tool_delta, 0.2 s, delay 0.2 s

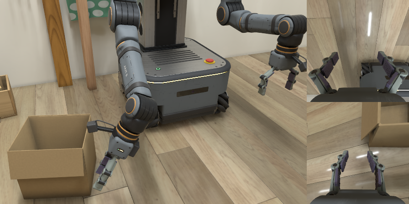R -140 550 528, -49 85 -18, -9 16 98, 56. L 430 441 826, 0 100 0, -94 0 -35, 106. Camera 669, 0 51 86, 100 -1 0

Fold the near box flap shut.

R506498508500501500500 L500500503
